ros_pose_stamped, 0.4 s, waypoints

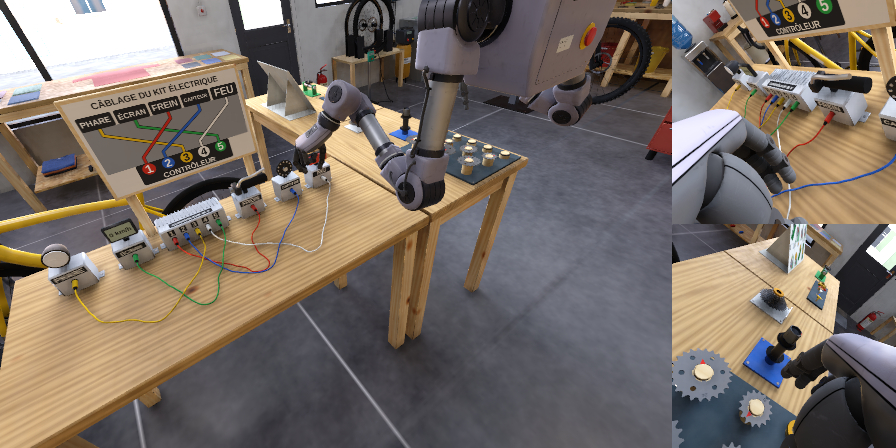R 400 -330 214, 0 2 -100, 100 0 0, 96, tips 15 -12 123, 26 106 124, 5 106 125, -16 106 122, -40 102 103. L 347 392 218, 2 -2 -100, -41 -91 1, 30, tips 15 -24 124, 22 -70 126, 5 -69 126, -11 -40 66, -27 -37 60. Base. Camera -397 788 672, 66 -41 -63, -58 -81 -7
right_pose: {position: {x: 0.4000, y: -0.3303, z: 0.2141}, orientation: {x: -0.708, y: -0.706, z: -0.007, w: 0.010}}
right_gripper: {position: 0.0960}
right_thumb: {thumb_x: 0.0151, thumb_y: -0.0122, thumb_z: 0.1230}
right_index: {index_x: 0.0259, index_y: 0.1055, index_z: 0.1244}
right_middle: {middle_x: 0.0050, middle_y: 0.1064, middle_z: 0.1253}
right_ring: {ring_x: -0.0161, ring_y: 0.1063, ring_z: 0.1217}
right_little: {little_x: -0.0397, little_y: 0.1021, little_z: 0.1032}
left_pose: {position: {x: 0.3467, y: 0.3920, z: 0.2182}, orientation: {x: 0.978, y: -0.207, z: 0.010, w: 0.006}}
left_gripper: {position: 0.0304}
left_thumb: {thumb_x: 0.0152, thumb_y: -0.0241, thumb_z: 0.1242}
left_index: {index_x: 0.0225, index_y: -0.0696, index_z: 0.1256}
left_middle: {middle_x: 0.0050, middle_y: -0.0693, middle_z: 0.1255}
left_ring: {ring_x: -0.0113, ring_y: -0.0401, ring_z: 0.0660}
left_little: {little_x: -0.0270, little_y: -0.0373, little_z: 0.0595}
base: {forward: 0.0000, left: 0.0000, turn_left: 0.000}

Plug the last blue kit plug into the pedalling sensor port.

finished: true
